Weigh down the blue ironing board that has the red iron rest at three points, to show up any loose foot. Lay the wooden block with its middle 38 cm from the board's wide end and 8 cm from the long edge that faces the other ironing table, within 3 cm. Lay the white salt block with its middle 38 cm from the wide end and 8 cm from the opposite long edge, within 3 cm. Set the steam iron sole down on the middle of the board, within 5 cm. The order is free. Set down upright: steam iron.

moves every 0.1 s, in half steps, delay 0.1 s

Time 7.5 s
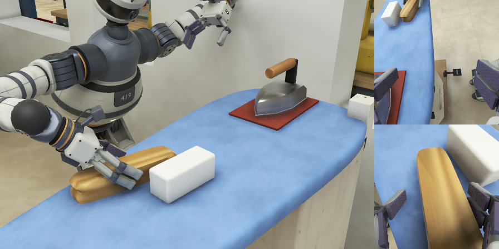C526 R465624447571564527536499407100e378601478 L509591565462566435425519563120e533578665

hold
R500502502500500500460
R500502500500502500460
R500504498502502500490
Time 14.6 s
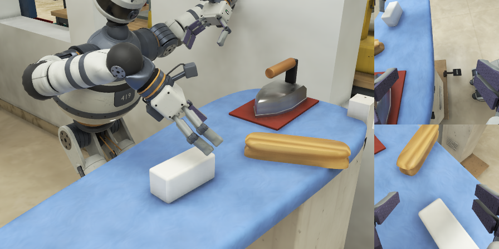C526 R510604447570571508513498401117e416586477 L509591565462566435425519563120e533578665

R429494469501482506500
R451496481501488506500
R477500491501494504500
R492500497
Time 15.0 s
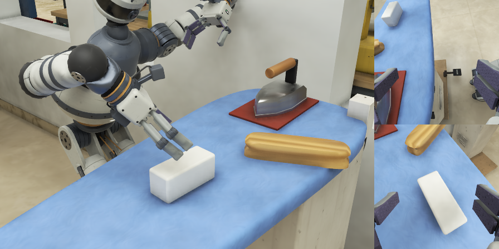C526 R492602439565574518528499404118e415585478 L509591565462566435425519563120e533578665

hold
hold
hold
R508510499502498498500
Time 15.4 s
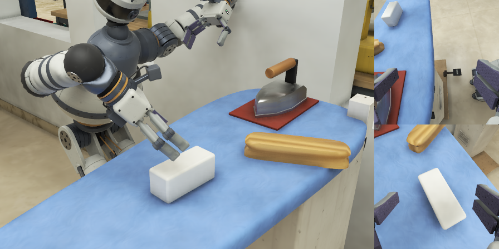C526 R491602439564574519529500404118e416584478 L509591565462566435425519563120e533578665

R520522499501496496500
R534542499503492494500
R542556498503490492500
R534564497503494492500
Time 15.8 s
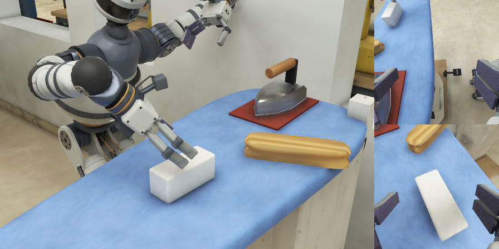C526 R495608439566572523533500406118e419587478 L509591565462566435425519563120e533578665

R522560497501498496500
R508548497
R502534500
R498518500
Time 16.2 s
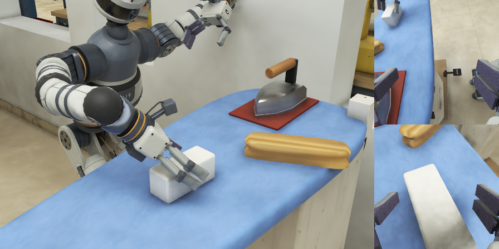C526 R499619438567570525535500406118e423593478 L509591565462566435425519563120e533578665

R498506500
hold
R500500500500500500460
R500500500500500500460
R500500500500500500460
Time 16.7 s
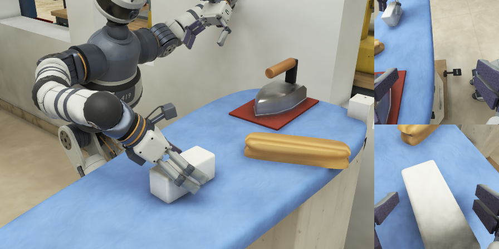C526 R499621438567570525535500406118e421594477 L510591565462566435425519563120e533578665

hold
hold
R500500500500500500460
R500500498500500500460
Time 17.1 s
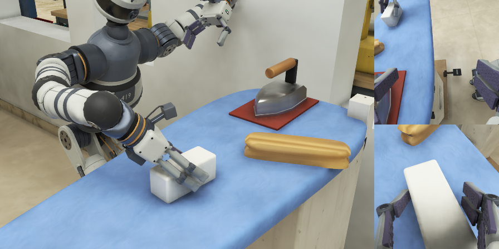C526 R499621438567570525535500406087e421594477 L509591565462566435425519563120e533578665

R502504498500500500460
R500504498500500500460
R500504500500502500490
R500504498502502500490
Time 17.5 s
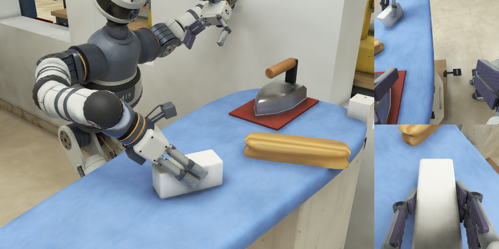C526 R499620438567570525536499407057e421594477 L509591565462566435425519563120e533578665

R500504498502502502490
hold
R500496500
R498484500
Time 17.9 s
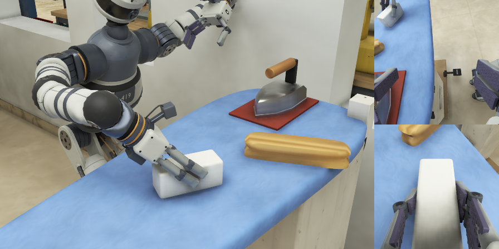C526 R499620438567570525535500406058e421594477 L509591565462566435425519563120e533578665

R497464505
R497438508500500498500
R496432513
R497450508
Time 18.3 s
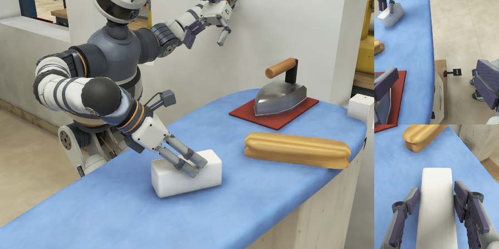C526 R499612439567570525535500406059e422591478 L509591565462566435425519563120e533578665

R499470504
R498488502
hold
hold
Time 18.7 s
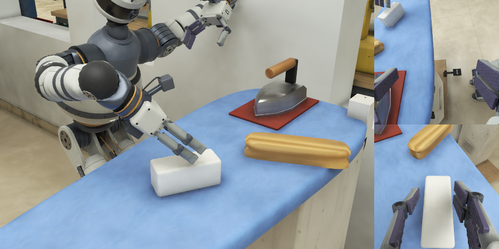C526 R498607440567570525535500406059e423587479 L509591565462566435425519563120e533578665

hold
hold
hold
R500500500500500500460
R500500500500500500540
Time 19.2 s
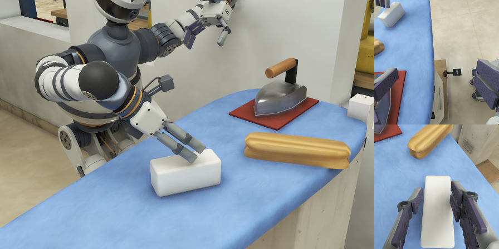C526 R498607440567570525535500406048e423587479 L509591565462566435425519563120e533578665

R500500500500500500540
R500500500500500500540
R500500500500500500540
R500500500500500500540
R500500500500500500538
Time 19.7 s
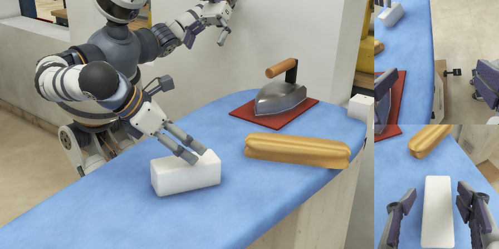C526 R498607440567570525535500406070e423587479 L509591565462566435425519563120e533578665

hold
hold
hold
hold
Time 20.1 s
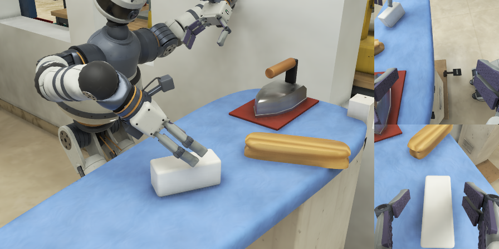C526 R498607440567570525535500406096e423587479 L509591565462566435425519563120e533578665

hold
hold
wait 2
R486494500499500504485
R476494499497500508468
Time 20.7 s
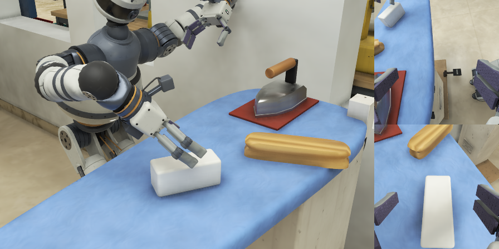C526 R498607440567570525535500406120e423587479 L509591565462566435425519563120e533578665

R485514496495500509500
R507542495497500508500
R518562496499500506500
R516564500
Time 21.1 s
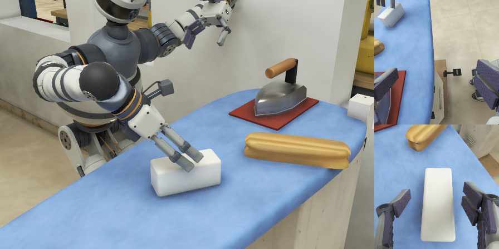C526 R496610440564574523535500406088e422588478 L509591565462566435425519563120e533578665

R508556501
R502540500
R500520500
hold
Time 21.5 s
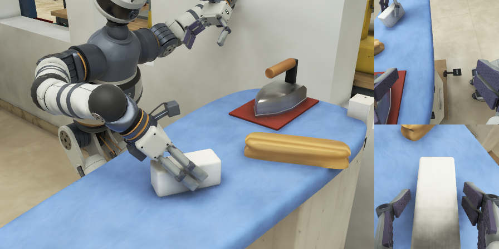C526 R498622440562575523535500406088e420593477 L510591565462566435425519563120e533578665

hold
R500500500500500500460
R500500500500500500460
R500500500500500500460
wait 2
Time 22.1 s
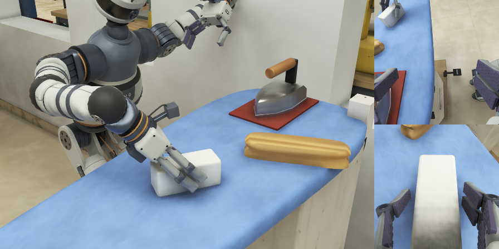C526 R498622440563574523535500406088e419594477 L509591565462566435425519563120e533578665

R500500500500500500460
R500500500500500500460
R502500500500500500490
R502500500500500500490
R500500500500500500490
R500498500
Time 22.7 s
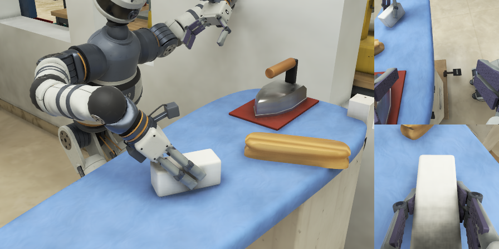C526 R498622440563574523535500406057e420594477 L509591565462566435425519563120e533578665

R500488500
R500472502
R501446504
R497430506
R497432505
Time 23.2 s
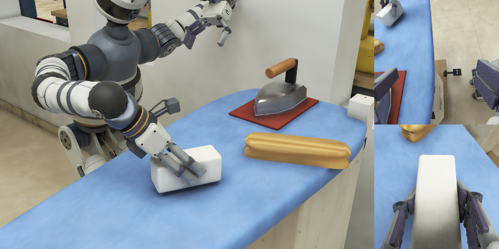C526 R498618440562575523535501406057e421591477 L510591565462566435425519563120e533578665

R496450503
R498470502
hold
hold
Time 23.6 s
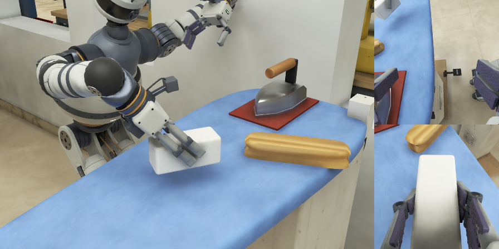C526 R498608440562575523535500406057e425586480 L510591565462566435425519563120e533578665

hold
R500496516500498500500
R503496536500494500500
R509498563500488500500
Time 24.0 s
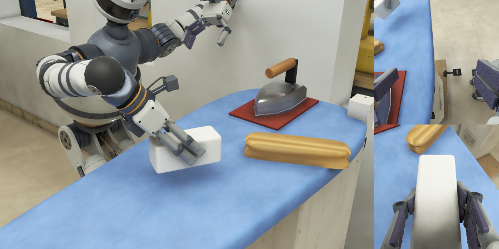C526 R498608441562575523535500406057e424586480 L510591565462566435425519563120e533578665

R510498585500482498500
R513500605502478500500
R514500613502476500500
R514500615502474500500
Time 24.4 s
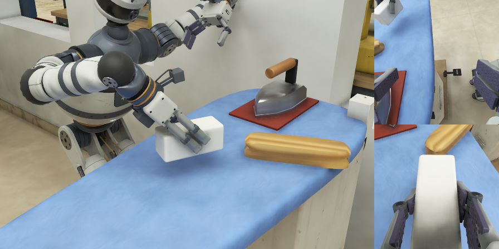C526 R501609457560575529544499410057e414589477 L510591565462566435425519563120e533578665

R514500617502474500500
R516500615502476500500
R516500615502476500500
R516500615500474500500
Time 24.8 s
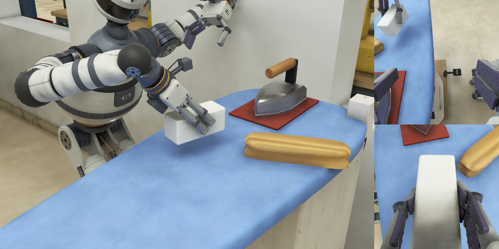C526 R504610477555575538557500418057e412590476 L510591565462566435425519563120e533578665

R516500615500474500500
R516502615502476500500
R515508607502478500500
R508526572502484500500
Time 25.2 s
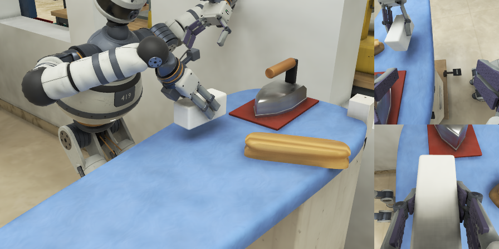C526 R507612500547575546570500428057e417589477 L510591565462566435425519563120e533578665

R503544536
R499544508
R500536502500500500530
R500518500
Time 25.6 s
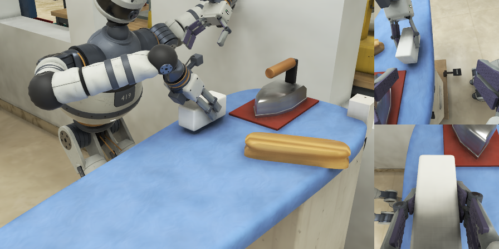C526 R509620513543575551576501435057e419592477 L510591565462566435425519563120e533578665

hold
hold
hold
hold
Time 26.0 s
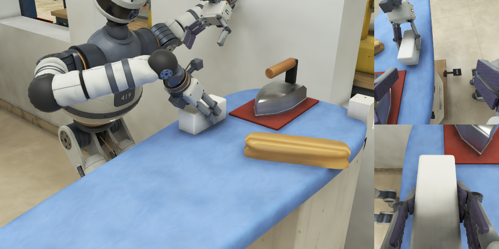C526 R509622513543574551576500435058e419593477 L510591565462566435425519563120e533578665

hold
hold
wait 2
R500486498 L499488508
R497470496 L498474516e503508504
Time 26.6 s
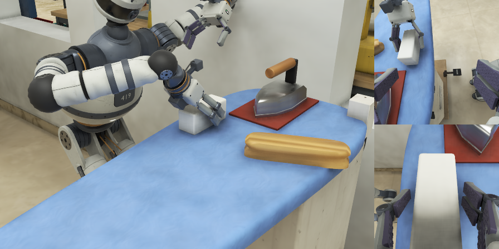C526 R509622513543575551576500435088e419593476 L509591565462566435425519563120e533578665

R502444498497500496500 L494452531e503510504
R510428503495500495497 L494436541e502508502
R535424517486500488500 L491422552e502504500
R559434534479500481494 L490414556e503496494
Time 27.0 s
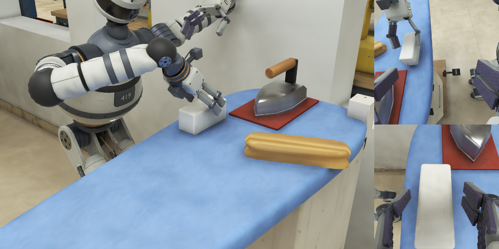C526 R510613512544575550576498435088e420589478 L509583571463566435425519563120e533579666

R577452546474502475500 L489416554e504490487
R584464551474502473496 L490424548e504486483
R586470553472502472500 L493442535e505490481
R586472553472502472497 L495462523e506494483
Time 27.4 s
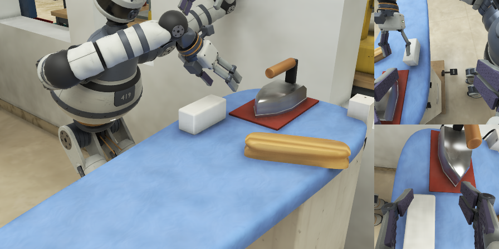C526 R523602520555575537574477437078e429580483 L507566581463566435424519563120e533578664

R586472553472502472500 L497480510
R584470551474504471500
R577472548474504473500
R571474545476502475497
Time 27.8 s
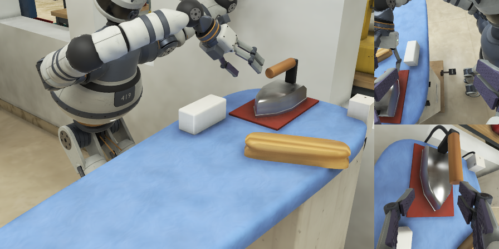C526 R540596530568570523567453443075e441574493 L506561584462566435425519563120e534577662

R555482533481500480500
R537488521488500487500
R517494510495502493500 L500500500
hold
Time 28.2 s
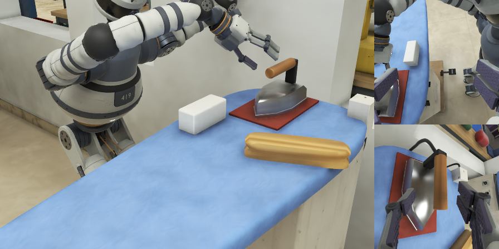C526 R552592537576563514560438450072e448570501 L506561584462566435425519563120e534577662

R502500500
hold
hold
R508506501
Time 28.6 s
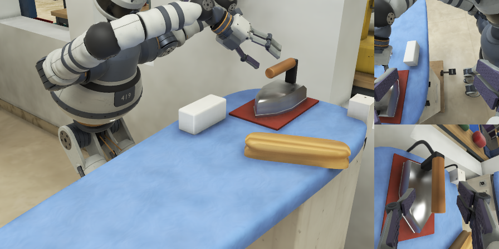C526 R553592538577562513559437450072e448570502 L506561584462566435425519563120e534577662

R520514501500498498500
R537526505
R549534507
R549536507
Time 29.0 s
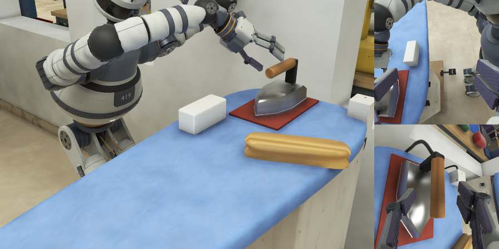C526 R556595538578562514559437450072e451572503 L506561584462566435425519563120e534577662

R543532506
R533526506
R525520505
hold
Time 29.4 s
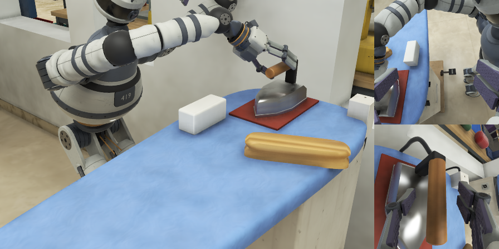C526 R565601540577562514559437450072e458577508 L506561584462566435425519563120e534577662

hold
R500500498
R500500498498500498460
R502500500498500500460
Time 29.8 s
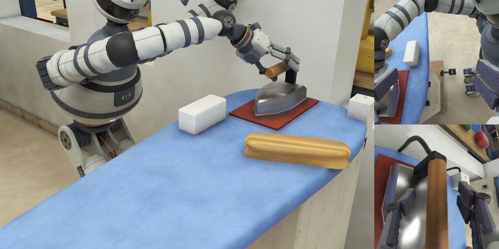C526 R567602540578561514559436450072e459578509 L506561584462566435425519563120e534577662

R500500500500500500460
R500500502
hold
hold
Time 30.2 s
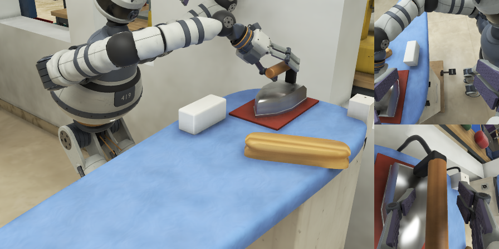C526 R567602540578561513559436450072e459578509 L506561584462566435425519563120e534577662

hold
hold
R500500500500500500460
R500500500500500500462
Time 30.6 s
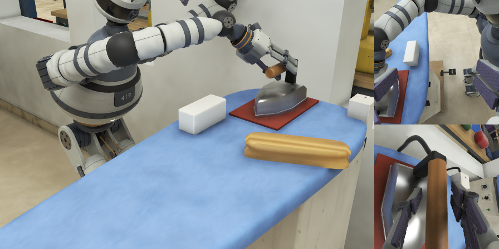C526 R567602540578561513559436450037e459578509 L506561584462566435425519563120e534577662

hold
hold
hold
hold
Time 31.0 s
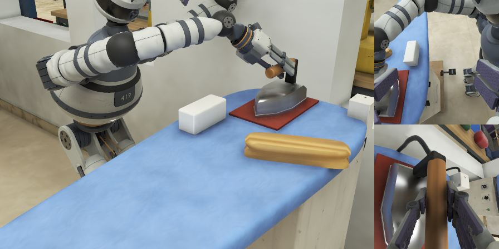C526 R567602540578561513559436450029e459578509 L506561584462566435425519563120e534577662

R498500500500500500490
R498500500500500500490
R498498500500498500490
R500490500
R498476500
R498454500
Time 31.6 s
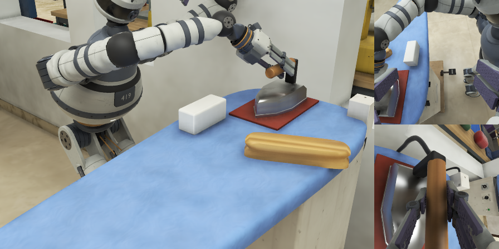C526 R567602540578561513559436450028e459578509 L506561584462566435425519563120e534577662

R498434500
R498436502
R494446501
R496464499
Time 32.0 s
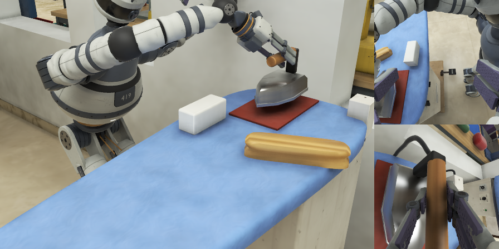C526 R567594540577562514560437451028e460575512 L506561584462566435425519563120e534577662

hold
hold
hold
hold
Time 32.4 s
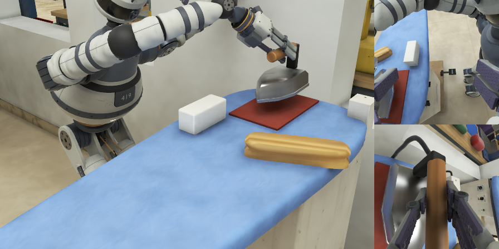C526 R567591540578562514559436451028e460574513 L507561584462566435425519563120e534577662

hold
R493478495
R486468486
R466470458
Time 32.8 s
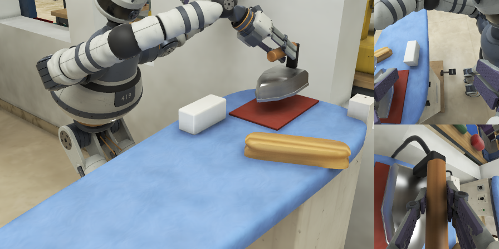C526 R567589539577562514559436451028e460573513 L507561584462566435425519563120e534577662

R448482432
R435490410
R430492405500500500500
R428492401
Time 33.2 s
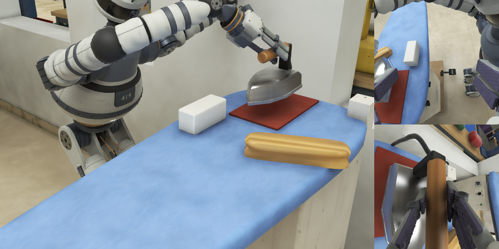C526 R557587526578561514559436451028e452573503 L507561584462566435425519563120e534577662

R426492401
R426492399
R426492401
R426492401
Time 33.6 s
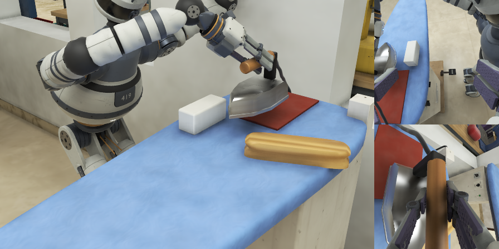C526 R545587509578561513559436451028e438576490 L507561584462566435425519563120e534577662

R426492401
R428490401
R428492401
R426492401
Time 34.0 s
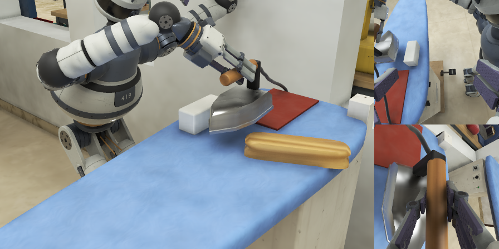C526 R530587487578562514559436451028e425580482 L507561584462566435425519563120e534577662

R426490399
R428490403
R428492405 L498500502
R428492403
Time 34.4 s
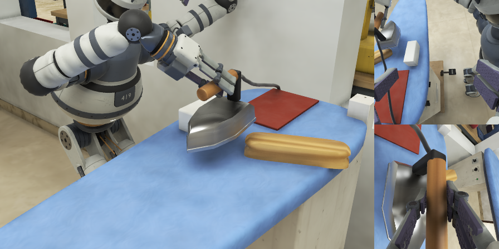C526 R516587467577562514560436451028e415584478 L507561584462566435425519563120e534577662

R428496403
R436518416
R449544434
R471562464
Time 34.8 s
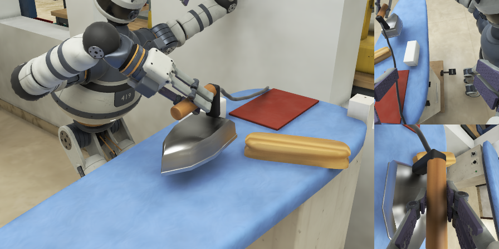C526 R503591449578561514559436451028e410586477 L506561584462566435425519563120e534577662

R486562486
R496548503
R497530505
R494514503
